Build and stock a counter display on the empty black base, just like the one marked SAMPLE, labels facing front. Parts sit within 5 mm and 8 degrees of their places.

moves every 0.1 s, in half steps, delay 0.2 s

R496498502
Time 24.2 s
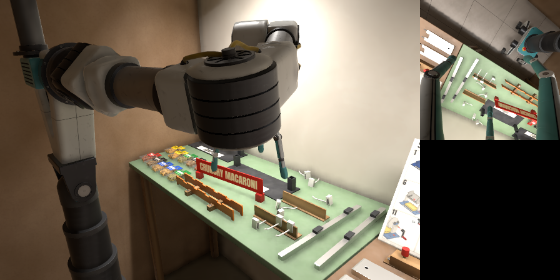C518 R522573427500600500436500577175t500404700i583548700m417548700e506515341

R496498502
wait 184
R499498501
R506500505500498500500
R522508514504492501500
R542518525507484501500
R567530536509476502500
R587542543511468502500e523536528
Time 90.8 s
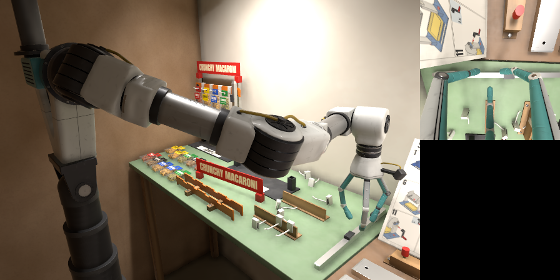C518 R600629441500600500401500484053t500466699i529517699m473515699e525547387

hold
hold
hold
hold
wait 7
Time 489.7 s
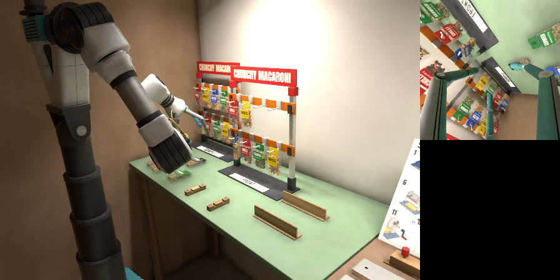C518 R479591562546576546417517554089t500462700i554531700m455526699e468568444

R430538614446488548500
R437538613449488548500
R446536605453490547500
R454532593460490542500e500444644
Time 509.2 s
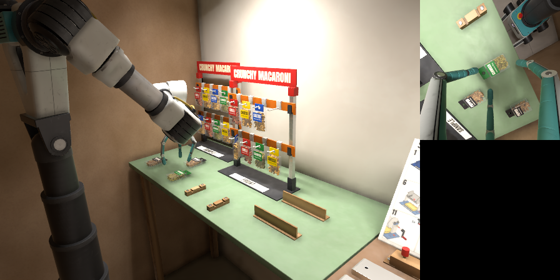C518 R460619555496600497408497539089t500462699i566538699m467520700e474556467

R497536500
R496554499
R496562499501498499500
R494562497
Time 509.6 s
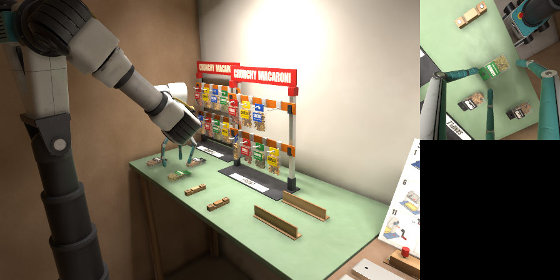C518 R460623555496600497408497539089t500462699i566538699m467520700e473557467

R494558497
R496550499
R496538499
R497526497
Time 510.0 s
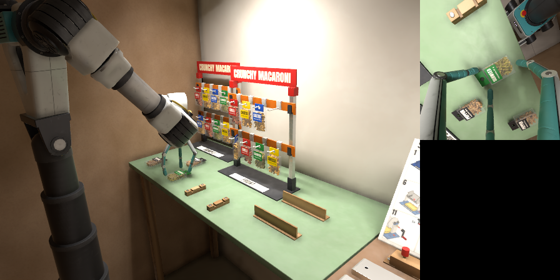C518 R459632555496600497408498538089t500462699i566538699m467520700e471559466

hold
hold
hold
R497498500
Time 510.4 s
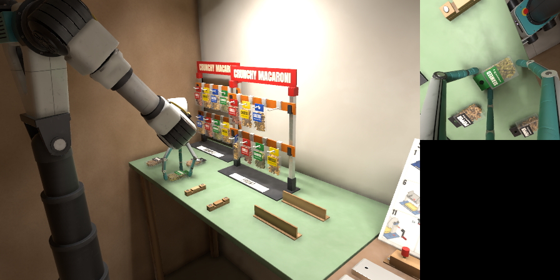C518 R459637555496600497408498538089t500462699i566538699m467520700e470560466

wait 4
R497496500
hold
hold
R497498500
hold
hold
Rt500506500i492496501m506496500
hold
Rt500506500i493496501m506496500
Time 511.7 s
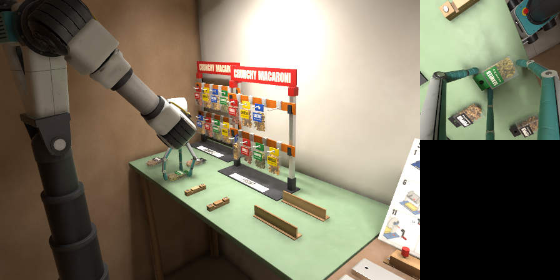C518 R459637555496600497408498538088t500462699i566538699m468519700e470560466

Rt500506500i495497500m506496499
Ri494496500m507496499
Rt500506500i492495501m508496499
Rt500507499m508496498
Rt500508499
Rt500509498m508495498
Rt500509498
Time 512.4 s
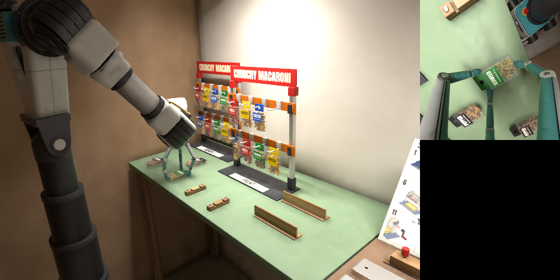C518 R459637555496600497408498538075t500469700i561535700m473516700e470560466

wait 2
R497474500
R499450499
R501428496501500499500
R504418487504500496500
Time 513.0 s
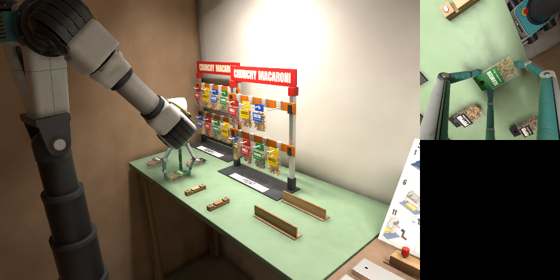C518 R459636555496600497408498538075t500470700i561536700m474516700e470560466

R511412472509500487500
R520406456514500478500
R532396437522500469500
R541386424528502463500
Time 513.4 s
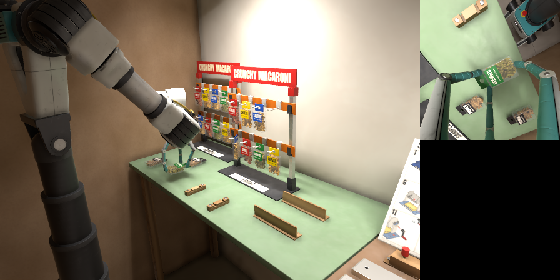C518 R460624554499600500408499538072t500473699i561536700m475514700e474558463

R551380416530502460500
R562378413530502457500
R572382414531500456500
R580388413531500456500
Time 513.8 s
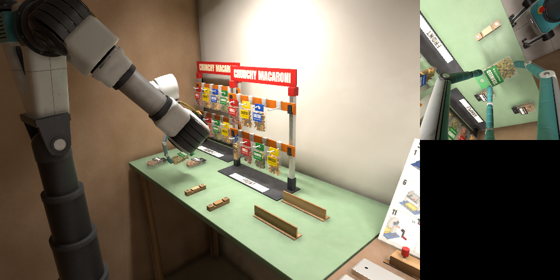C518 R468608544517598513409510539072t500473699i561536700m475514700e481557449

R587394417533500457500
R595398418533500457500
R600404421533502454500
R606410423534502453500
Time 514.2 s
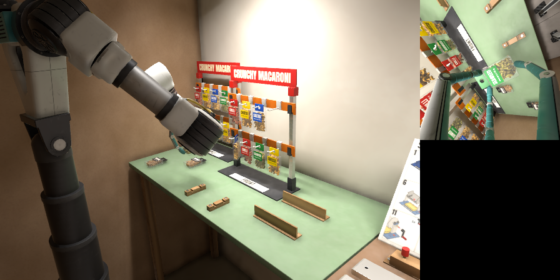C518 R482589532539587530413524543072t500473699i561536700m475514700e490552431

R615422428537502450500
R621434434538500448500
R620450444537500450500
R615464452534498453500
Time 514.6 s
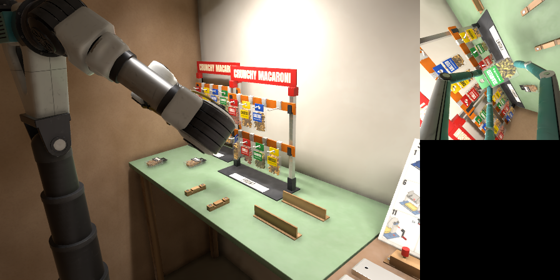C518 R501574521559568544421536550072t500473699i561536700m475514700e495542409

R606478469527498460500
R597490482524498468500
R578498494516498476500
R557502500510498485500
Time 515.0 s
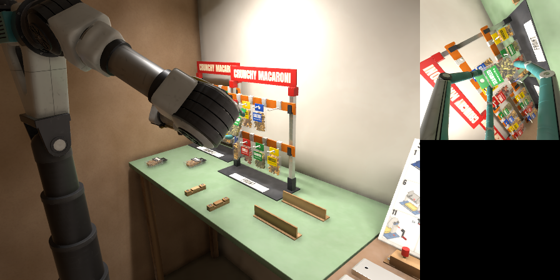C518 R521566513573542555431545558072t500473699i561536700m475514700e496530389

R534500501
hold
hold
hold
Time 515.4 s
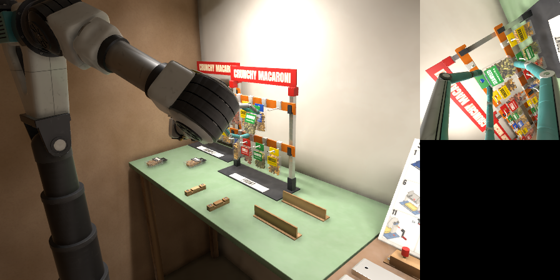C518 R532565513576530558435547560072t500473699i561536700m475514700e495527385

hold
R509496490501502496500
R521494479502504491500
R532494470502504489500
R535492467504504487500
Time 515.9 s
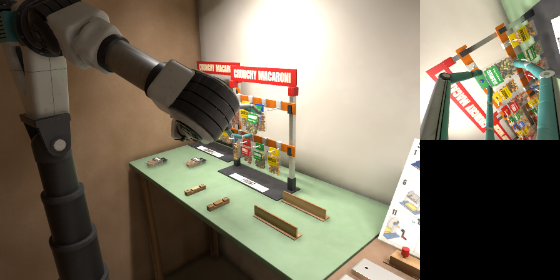C518 R533565513576529558436547560072t500473699i561536700m475514700e495526385

R530494476504502490500
R522496485504502493500
R514500494
R508502500501500496500
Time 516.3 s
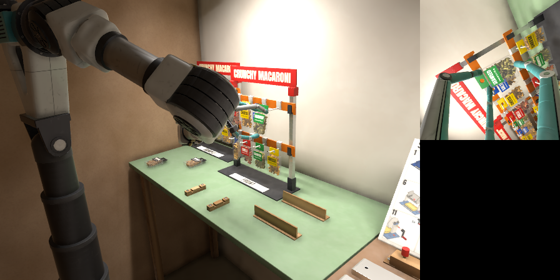C518 R539564508579523557440550563072t500473699i561536700m475514700e495523382

R507504507503500494500
R510506509504500493500
R513510512507500490500
R516512515509500487500
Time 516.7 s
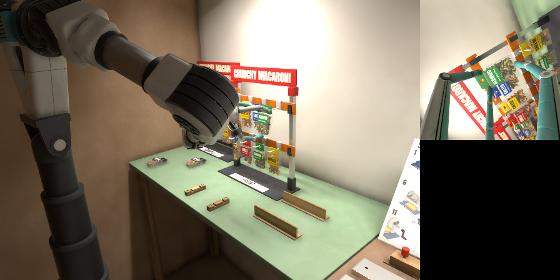C518 R542565507580521557441551563072t500473699i561536700m475514700e495523382

R518512516512500484500e498524520
R521510519513500482500
R522508520514500481500
R522508520513500482500
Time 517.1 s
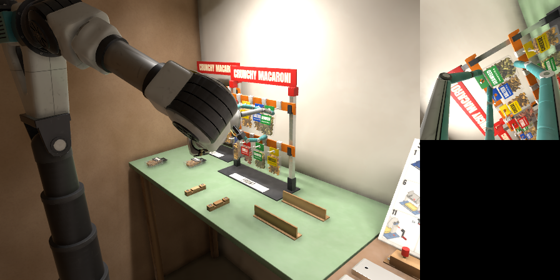C518 R545566509581513558445551566072t500473699i561536700m475514700e494527384

R518510516512500484500
R515508513509500487500
R508506509507500490500
hold
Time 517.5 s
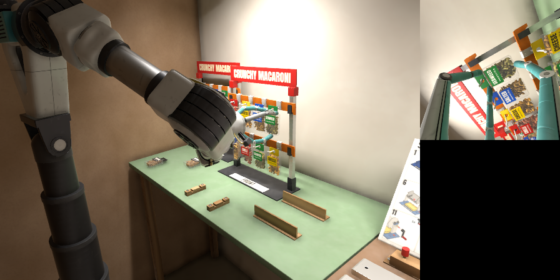C518 R549567512582501558450551570072t500473699i561536700m475514700e494532388

hold
hold
hold
Rt500494500i504502500m494503500
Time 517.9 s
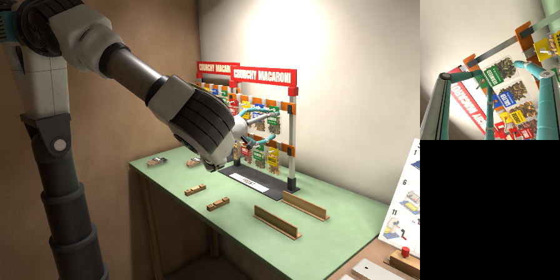C518 R550568514581496558452551571072t500473699i561536700m475514700e493535390

Ri505503499
Rt500494500i506503499m494504500
Rt500494500m494504500
Rt500494500i501500500m497502500
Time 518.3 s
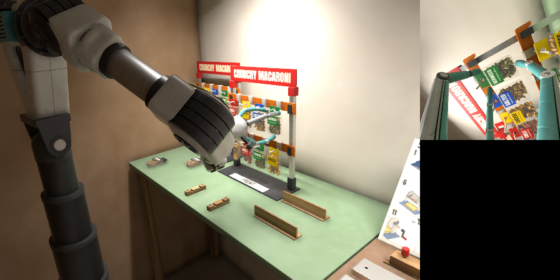C518 R550568514581496558452552571082t500468699i565538700m470516700e493535390

Rt500496500i499499500m499501500
Rt500499500
hold
Ri499500500
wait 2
R500498500499498504500
R503498500499496507500
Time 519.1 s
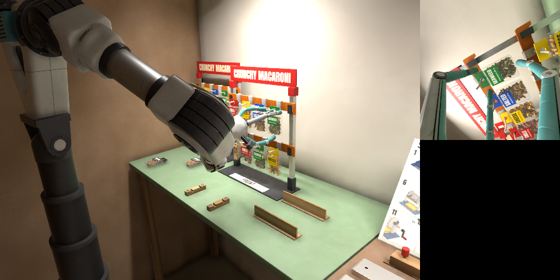C518 R550568514581496558452552571089t500462699i566538699m467519700e493535390

R504498501499496510500
R504498501499496507500
hold
hold
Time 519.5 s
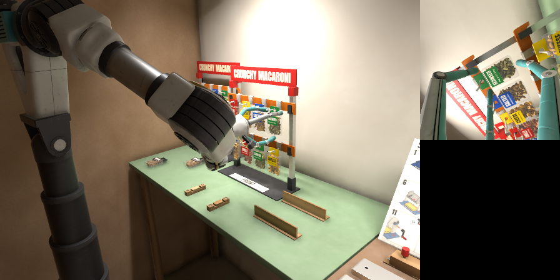C518 R551569514581499559449550570089t500462699i566538699m467519700e494534389

hold
hold
Rt500505500i492495501m506497500
hold
Rt500505500i493496501m506497500
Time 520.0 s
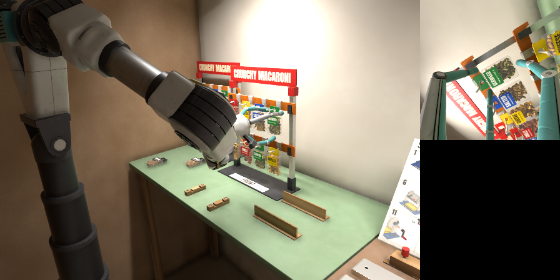C518 R551569514580500560448550569089t500462699i566538699m467519700e494533389

Rt500505500i494497500m506497500
Rt500505501i492496501
Rt500505500i491496501m507497499
Rt500507500m508497499
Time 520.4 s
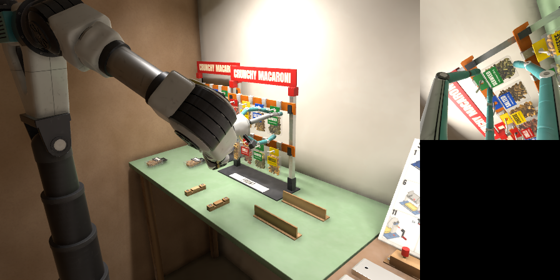C518 R551569514580500560448550569076t500468700i560535700m472516700e494533389

Rt500509498m509497498
Rt500509498i492495501
Rt500509498i492494501
hold
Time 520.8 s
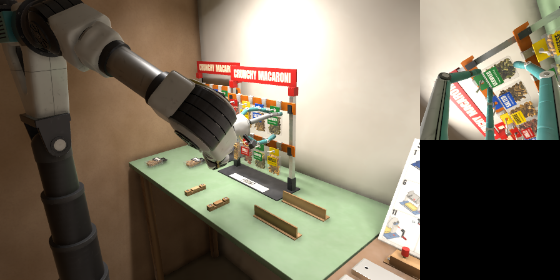C518 R551569514580500560448550569075t500470700i560536700m473516700e494533389

hold
R493498499
R491498498500502497500
hold
hold
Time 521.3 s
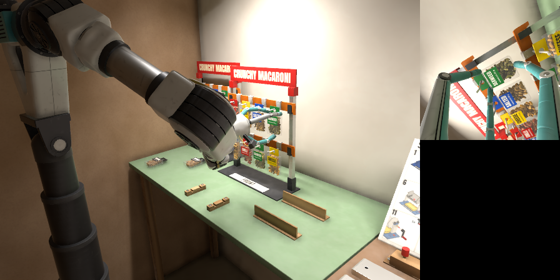C518 R551568514580500560448550569075t500470700i560536700m473516700e494533389

hold
hold
Rt500494500i505503500m494503500
hold
Rt500493500i506504499m494504500
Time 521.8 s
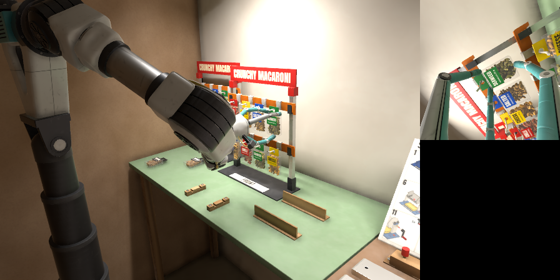C518 R551568513581499559449550570075t500470700i561536700m473517700e494533389

Rt500494500i503501499m497502500
Rt500497500i501500500m499500500
Ri499499500m501499499
hold
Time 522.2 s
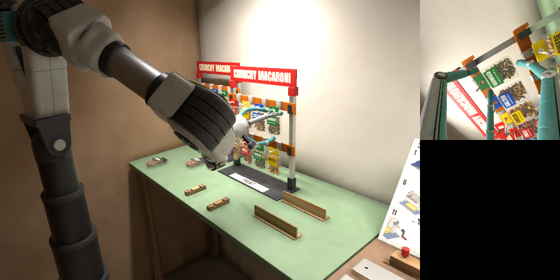C518 R551569513581499559449550570090t500461700i567539699m467520700e494533389

Rt500501500m500499500
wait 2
R479498487
R463496475
R448494465
R444492461
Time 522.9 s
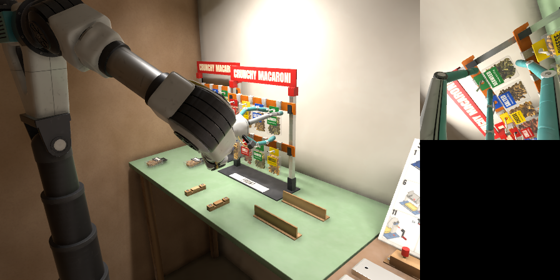C518 R550569513581499559449550570088t500462700i565538700m467519700e494533389

R443492468
R445498475
R441508491
R437524508
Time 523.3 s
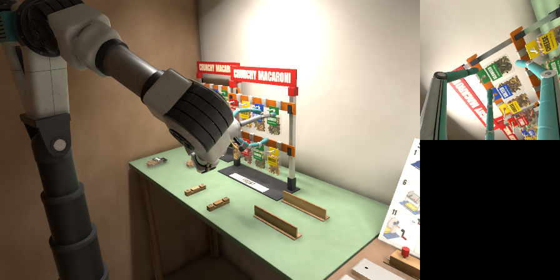C518 R543568507581500559449550570088t500462700i565538700m467519700e493531384

R422542530e480558531
R406560548e471580547
R396574568e461598567
R391584583500500500500
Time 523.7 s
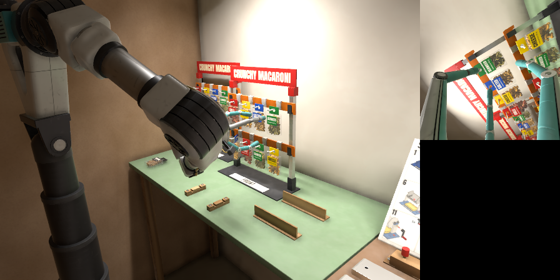C518 R533571507581499559449550570088t500462700i565538700m467519700e490535385

R393592595
R397596604
R403598612
R412596617499498501500e432580619
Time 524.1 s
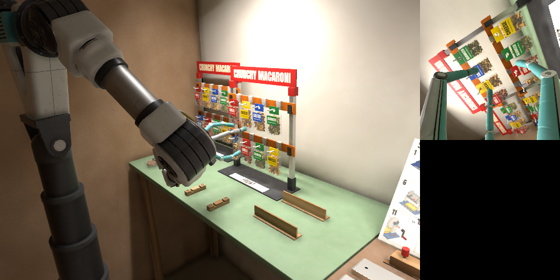C518 R517584519581499559449550570088t500462700i565538700m467519700e483552397

R425590620e437566621
R439584617e442552619
R455570605e449538605
R471556587
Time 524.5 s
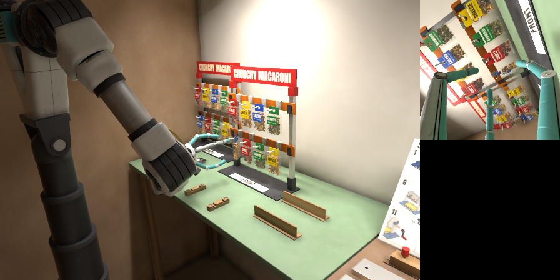C518 R504600537581499559449550570088t500462700i565538700m467519700e471567416

R490540569
R506528556
R521514546
R528506538500500503500
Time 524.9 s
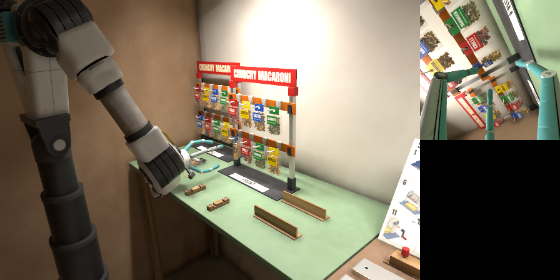C518 R498610552580499559449550570088t500462700i565538700m467519700e463572432

R523500523
R512498513
hold
hold
